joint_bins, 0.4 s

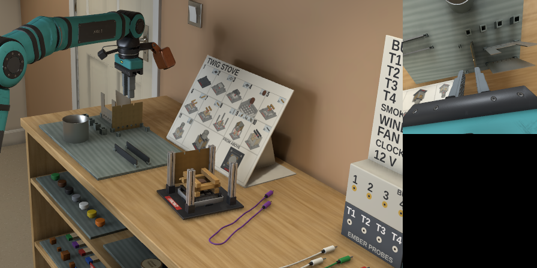R joints -9 13 82 0 85 28, 785 107 142, 0 -1 -100, 33 94 -1, 24. Base. Camera -669 -1296 795, 74 56 -36, 62 -79 4

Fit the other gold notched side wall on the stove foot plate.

126 130 130 129 124 129 55 128 128 128
